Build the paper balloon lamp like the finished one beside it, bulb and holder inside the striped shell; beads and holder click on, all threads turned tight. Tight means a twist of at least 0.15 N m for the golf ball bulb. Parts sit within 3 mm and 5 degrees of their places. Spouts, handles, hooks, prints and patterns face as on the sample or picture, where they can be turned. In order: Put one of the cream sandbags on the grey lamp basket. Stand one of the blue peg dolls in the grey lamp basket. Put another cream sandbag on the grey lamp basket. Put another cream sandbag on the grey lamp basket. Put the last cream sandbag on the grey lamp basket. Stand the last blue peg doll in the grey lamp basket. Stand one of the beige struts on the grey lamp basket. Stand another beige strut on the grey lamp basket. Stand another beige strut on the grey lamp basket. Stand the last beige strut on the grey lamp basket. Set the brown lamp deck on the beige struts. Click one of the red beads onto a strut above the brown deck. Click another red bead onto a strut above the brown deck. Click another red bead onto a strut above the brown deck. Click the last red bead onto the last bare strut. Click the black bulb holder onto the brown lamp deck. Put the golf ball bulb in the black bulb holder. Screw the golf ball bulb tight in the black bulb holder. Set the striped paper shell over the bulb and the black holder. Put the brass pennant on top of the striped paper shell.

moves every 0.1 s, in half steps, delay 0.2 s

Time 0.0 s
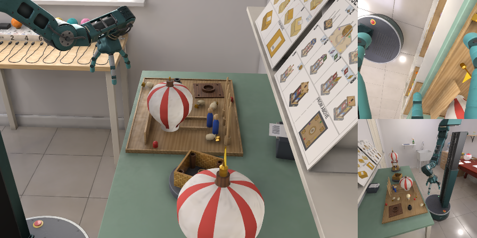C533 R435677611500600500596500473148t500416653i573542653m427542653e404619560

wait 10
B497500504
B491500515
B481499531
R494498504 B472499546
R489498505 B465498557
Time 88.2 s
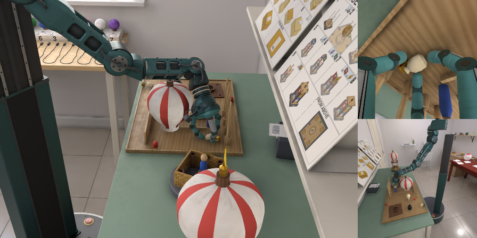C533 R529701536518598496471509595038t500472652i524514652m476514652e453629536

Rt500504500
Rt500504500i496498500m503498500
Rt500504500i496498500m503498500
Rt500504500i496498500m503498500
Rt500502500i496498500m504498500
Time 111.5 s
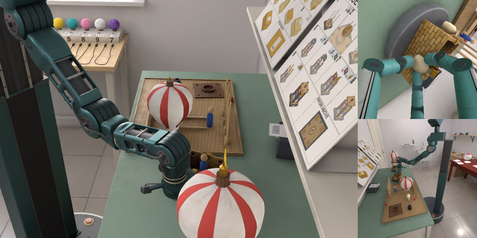C533 R510690460529569566527428564021t500485650i518510651m482510651e449645476

R500512500i487496494m513497494
R499510502i487496494m513497495
Rt500502498i490494495m510494495
hold
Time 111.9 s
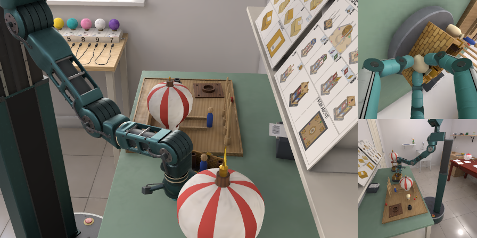C533 R510692460528571565528429565021t500485650i518511651m482510651e449645476

R502500501498500499500t500502499m510494496
hold
hold
hold
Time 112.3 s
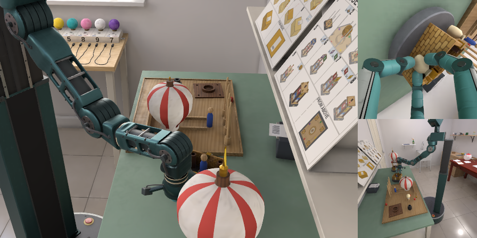C533 R510692460528571565528430565020t500487648i518511651m482510651e449646476

R500500500
hold
R502500501486496504500
R501498503475494506500
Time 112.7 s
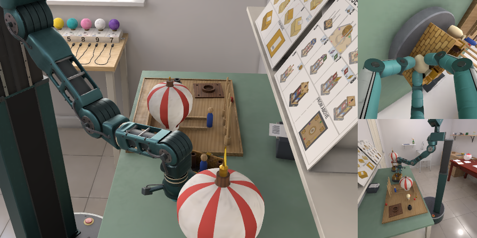C533 R510692460528571565528430565020t500487648i518511651m482510651e449646476

R501498503479496505500
R501500503
hold
hold
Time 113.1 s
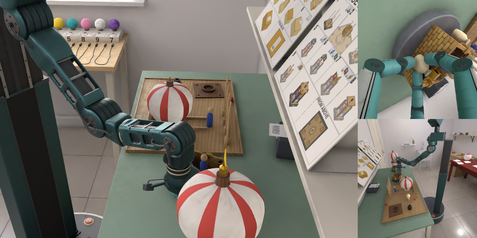C533 R510692459524580555528440575020t500487648i518511651m482510651e450647480

R500502500t500499500m509495495
Rt500495502i494497498m505497498
R498504499t500490503i501500500m499500500
R497502497t500488504i504502502m496502502
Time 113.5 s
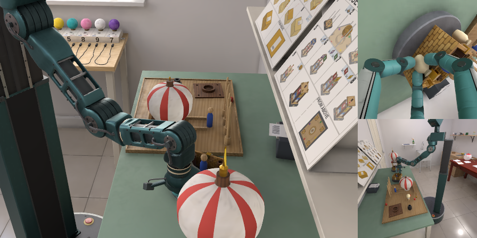C533 R510692459524580556528440575020t500487648i518511651m482510651e450647480

R496496488i504502501m496502501
R492486480i503502501m496502501
R493478483m498501500
R495476490
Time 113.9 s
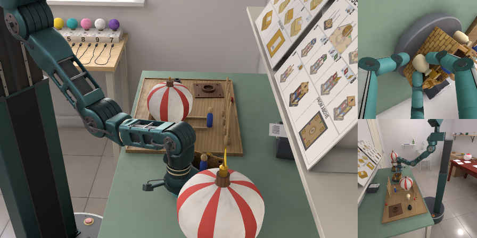C533 R510692458524580556528440575033t500475652i522513652m478512652e449647478

R498484495i499500500m501500500
hold
hold
hold
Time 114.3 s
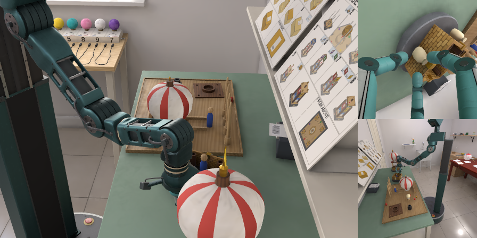C533 R509688456524580555528440575035t500474652i523513653m477513652e449646477

R499486497498500499500
R498472495493502495500i501500500
R494464494479506486500m499500500
R489462494465512479500
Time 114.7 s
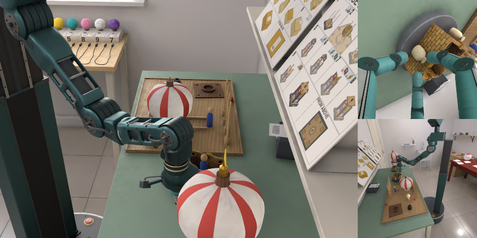C533 R509686455525580554527440575035t500474652i522513652m478513652e449646477

R487454494453516477500
R487444489443518480500
R488438487439520487500
R488438487439520494500
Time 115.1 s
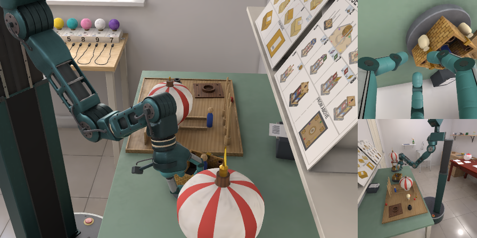C533 R506675452543588520529465589036t500474652i523513652m477513652e443657487

R488440485447516494500
R488444485459514496500
R490454486473508497500
R493468489486504497500
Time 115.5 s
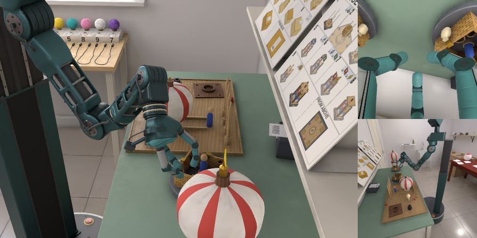C533 R504662448547586480540500592036t500474652i523513652m477513652e443660496

R498484493
R501494498
hold
R500500500
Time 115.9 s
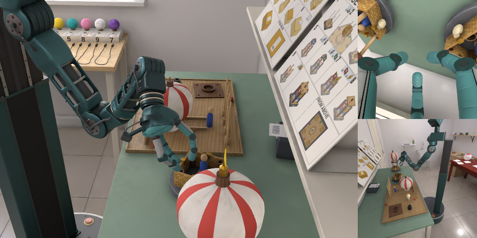C533 R503658446547584474542505591036t500474652i523513652m477513652e444660496

B500500499
B500500492
B500500479
B500500464
R499500497 B500500450
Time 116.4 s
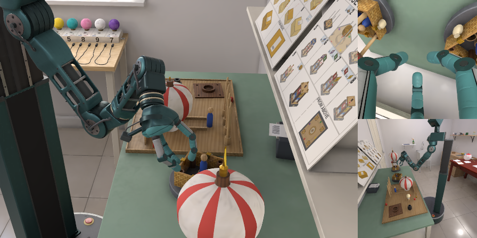C533 R501658444547584473543505590036t500474652i523513652m477513652e443660495

R497500497 B500500440
R497500497 B500500433
B500500429
B499500429
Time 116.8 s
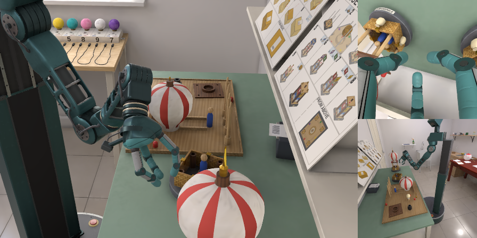C533 R486658426542584466557505582036t500474652i523513652m477513652e436660484

B499500431
B499500437
B499500445
B499500458
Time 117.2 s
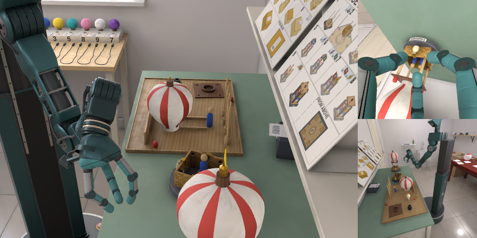C533 R462658406534584458573505568036t500474652i523513652m477513652e425660474

B499500471
R504500501 B499500486
B494500500
B483499511
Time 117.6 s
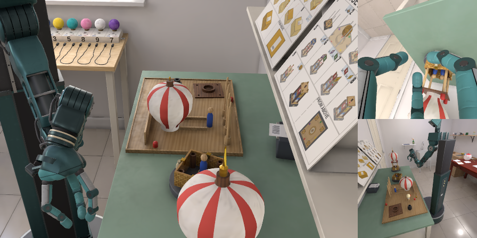C533 R447658398529584454580504559036t500474652i523513652m477513652e419660470

B469499516
B456499516
B447499521
R497494508 B442499527
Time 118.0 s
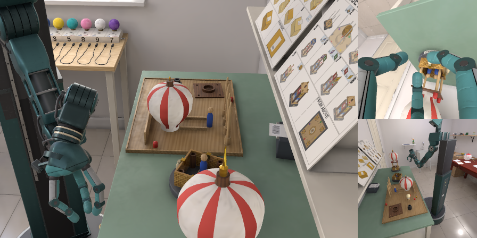C533 R451659409531584456577505564036t500474652i523513652m477513652e418660484

B441499528
B444500527
B451500524
B461500520
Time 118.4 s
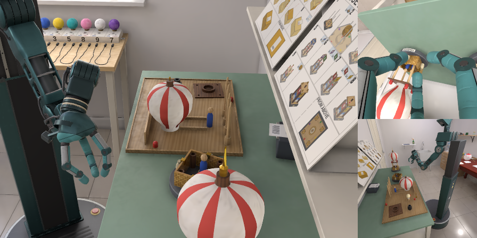C533 R450657440536584459571505571036t500474652i523513652m477513652e411660510

B474501514
R500504492 B488501505
B499501505
B504501514
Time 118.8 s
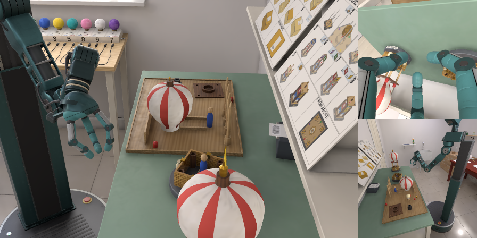C533 R448657458538584460567505574036t500474652i523513652m477513652e407660523

B506501526
R502498504 B507501537
R501496508 B509502545
B511502552
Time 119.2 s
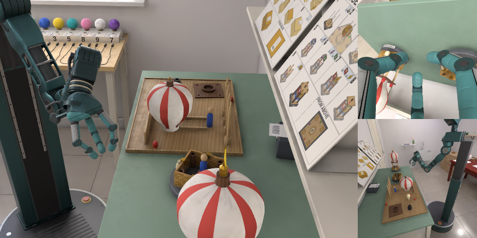C533 R454658459539584463563504577036t500474652i523513652m477513652e411660524

B513502558
B515502565
R502502498 B516502570
B516502574
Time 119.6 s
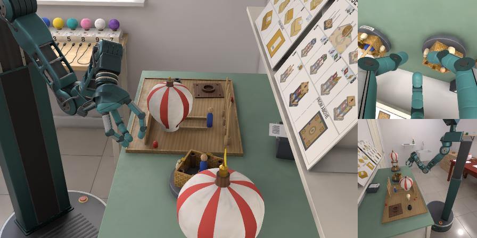C533 R475657474545584470550505587036t500474652i523513652m477513652e423660530

R501498504 B517502577
B518502579
B518502578
B517502577
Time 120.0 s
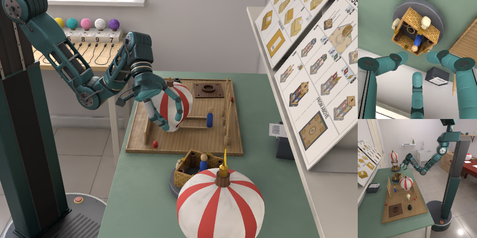C533 R500657499551584481528505596036t500474652i523513652m477513652e436660541

B517502575
B516502572
B515502567
B514502561
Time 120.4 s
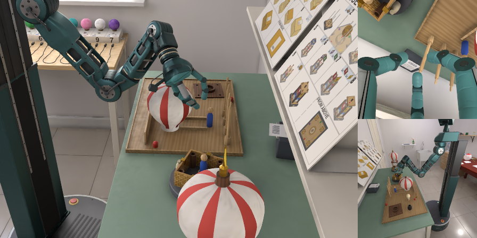C533 R519658528554584493505505600036t500474652i523513652m477513652e447660554

B512502554
R500500497 B510502546
B508502538
B506502528
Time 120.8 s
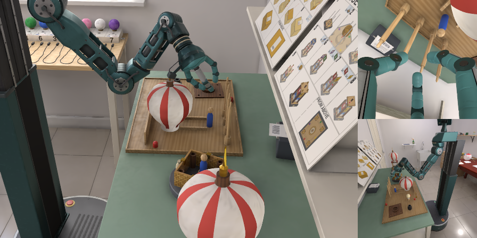C533 R529658553554584503487505599036t500474652i523513652m477513652e453660565

R499500498 B504502519
hold
R498500497
hold
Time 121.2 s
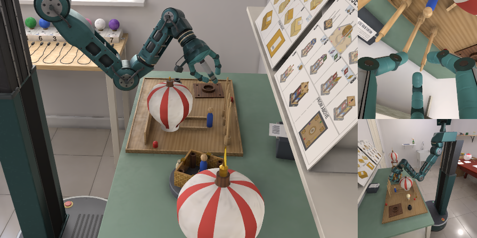C533 R531658564554584507480505598036t500474652i523513652m477513652e454660569

hold
hold
hold
hold
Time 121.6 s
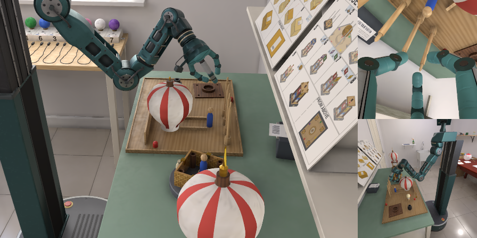C533 R531658563554584507480505598036t500474652i523513652m477513652e454660569

hold
hold
B500500500 E495500
E476500
E445500
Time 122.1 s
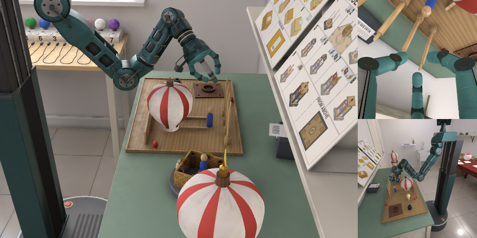C533 R531658564554584507480505598036t500474652i523513652m477513652e454660569

E411500
E383500
E367500
E365500
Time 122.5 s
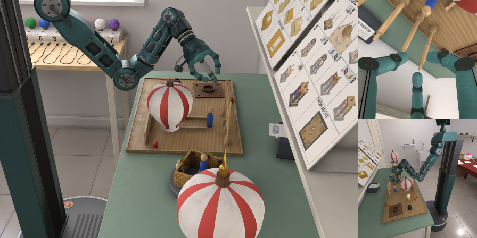C533 R531658564554584507480505598036t500474652i523513652m477513652e454660569

E378500
E405500
E441500
hold
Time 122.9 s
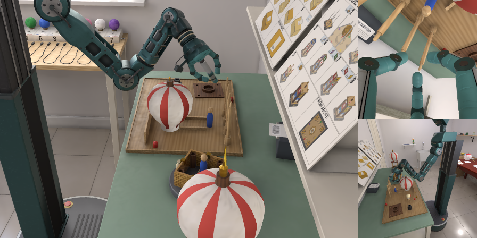C533 R531658564554584507480505598036t500474652i523513652m477513652e454660569

hold
hold
hold
hold
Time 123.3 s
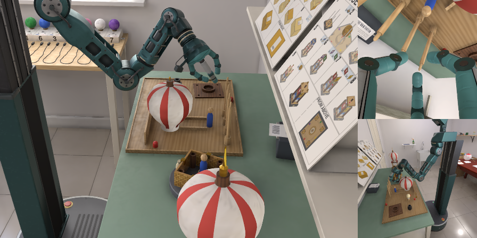C533 R531658564554584507480505598036t500474652i523513652m477513652e454660569

hold
R500514496498500504500
R500532492496502510500
R502544490490506526500
R504550490484510542500
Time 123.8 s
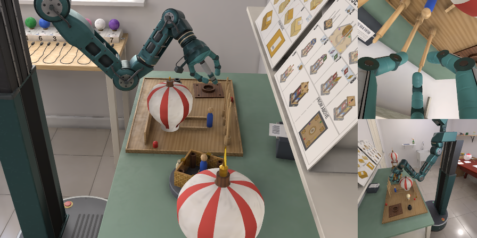C533 R531661563551586506480505598036t500474652i523513652m477513652e454660569

R504552490477510550500
R504552490475512550500
R504546492480510542500
R502542492486508532500
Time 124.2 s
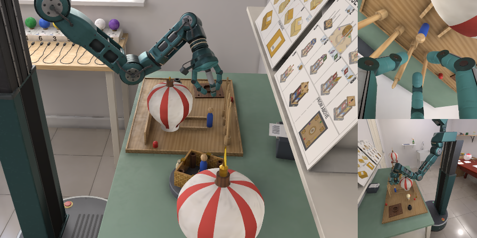C533 R531673560519598489485514598036t500474652i523513652m477513652e462653572

R498536492492504518500
R498528494
R500516498500500500500
R500506500
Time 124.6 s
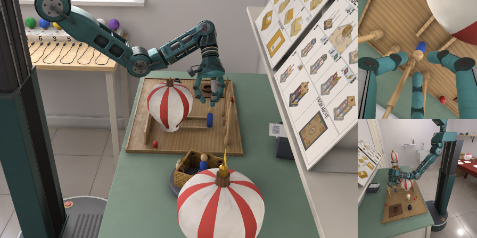C533 R531680559503598481485519597036t500474652i523513652m477513652e466649573

hold
hold
R500516498t500502499i497498499m503498499
R500530496t500507497i491495496m509495496
R500532494t500503499i497498499m503498499
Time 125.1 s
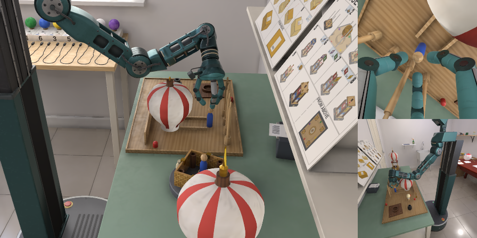C533 R531681559503598482486519597036t500474652i523513652m477513652e465650573

R502526496t500507498i492495497m508495497
R502516498t500496502i504502502m496502502
Rt500496502
hold
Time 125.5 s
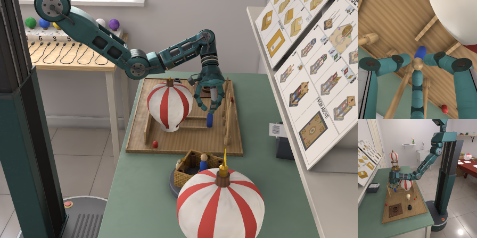C533 R531688558503598482486519597021t500480650i516509650m484509650e464651572

Rt500502500i500500501m500500501
Rt500505500i497498501m503498501
hold
Rt500504500i496498500m504498500
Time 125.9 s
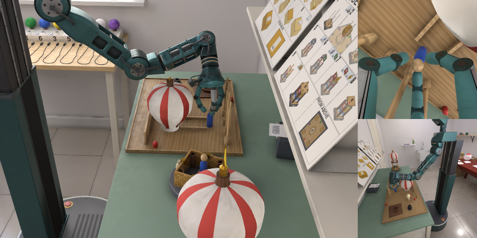C533 R531688558503598482486519597029t500477652i520511652m480512652e464651572

Rt500505500i495497500m505497500
Rt500505500i495497500m505497500
Rt500505500i495497500m505497500
Rt500503498i495497497m505497497
